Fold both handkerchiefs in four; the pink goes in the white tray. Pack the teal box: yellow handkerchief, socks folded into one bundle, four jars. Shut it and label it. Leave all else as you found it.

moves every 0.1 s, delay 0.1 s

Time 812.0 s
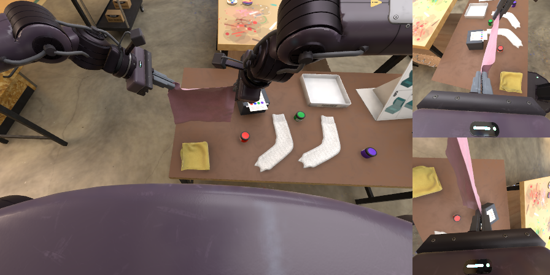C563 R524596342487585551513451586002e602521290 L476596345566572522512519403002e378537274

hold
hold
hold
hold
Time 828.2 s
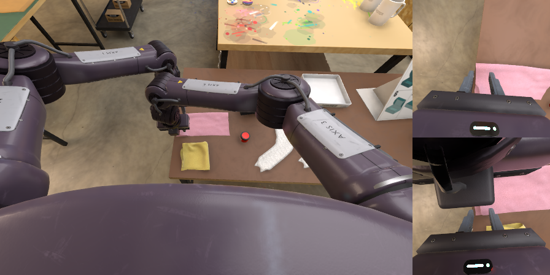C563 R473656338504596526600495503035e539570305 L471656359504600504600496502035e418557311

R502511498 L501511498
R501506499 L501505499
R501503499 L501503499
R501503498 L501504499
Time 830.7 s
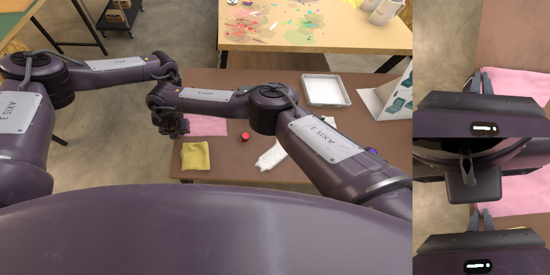C563 R473662338508596526600491503010e536572304 L472663359505600503600495503005e421560312

R504502500500500499495 L502501499500500500490
hold
hold
hold
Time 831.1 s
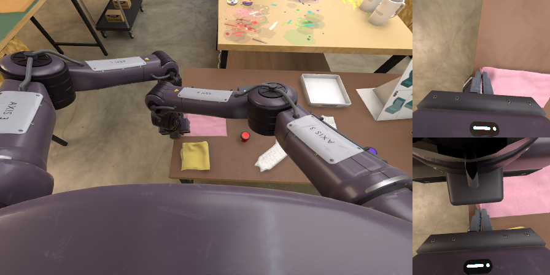C563 R474662339509596526599490503003e535572304 L472663359504600503600495503004e421560312

hold
L501501499
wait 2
R506494499500500501500e507495504 L504493499
R509487499500500503500e516493507 L508486499
R510482500500500504500e520492508 L511481500501501501500
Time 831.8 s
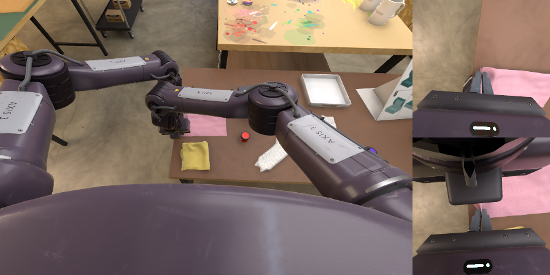C563 R475661338508596526600491503003e539570305 L474661359505600503600495503004e421559312

R511481499500501503500 L512481499500501502500
R512482499500500502500 L512482499500500502500
R513484500500500502500 L513483500
R514485500500500502500 L514485499500500501500
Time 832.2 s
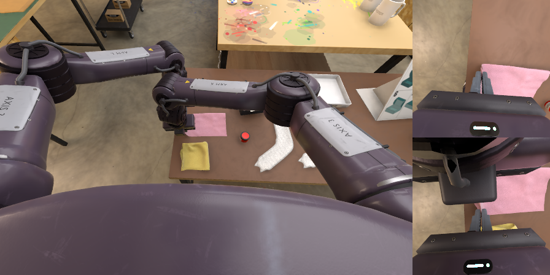C563 R480653339504596527600495503003e548567307 L478653359503600504600497502004e424555313

R516486500500500502500 L516486500
R518487500500500502500 L517487500500500502500
R518489500500500502500 L519489500
R518492500500500502500 L519491500e521493505
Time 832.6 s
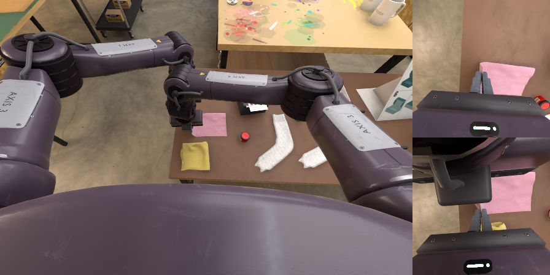C563 R486647339501596527600498503003e558565308 L485648359501600504600499502004e430553315

R519493500500500502500 L519492500500500501500e522491504
R519494500500500502500 L519494500e525491505
R520496500499500502500 L519497500500500502500
R520499500499500502500 L520498500
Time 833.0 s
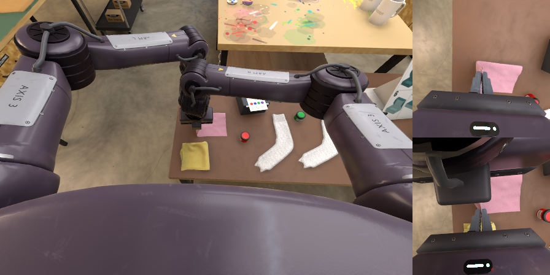C563 R494645339498596526600502503003e568564308 L493645360500600503600500502004e439549316

R519501500500500502500 L520501499500500501500
R518502500500500503500 L519502500500500501500
R518504500 L518504500
R518507500500500502500 L517506500501500501500
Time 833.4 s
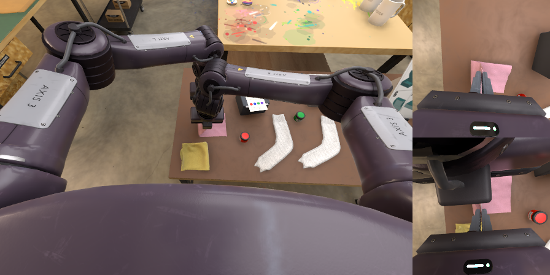C563 R503646340494596526600505503003e578566305 L502646360498600503600502502004e449551316

R517508500500500502500e519500494 L517507500501500502500
R516509500500500502500 L516509500
R514509500500500502500 L514510499500500501500
R508507499 L507506499
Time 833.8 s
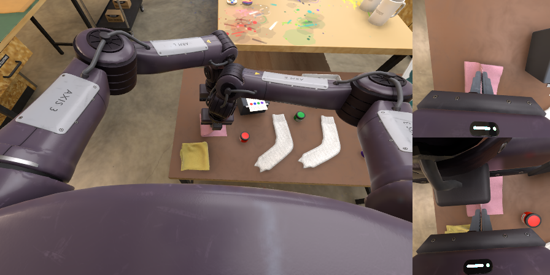C563 R510650340491596526600508503003e586566302 L509650361495600503600505502004e459554315

L502501499
hold
hold
hold
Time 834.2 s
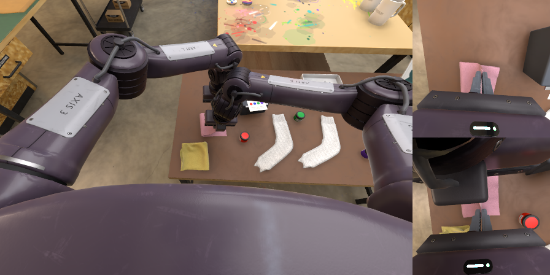C563 R511651340491596526600509503003e586567302 L510651361495600503600505502004e460555315

hold
L498499498
R499499499 L497500498
R498499499
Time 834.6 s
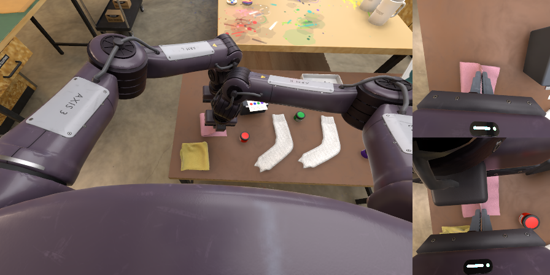C563 R511651340491596526600509503003e586567302 L510651361495600503600505502004e459555315

hold
L499499499
R500499499
R502502498501500501500 L502502498
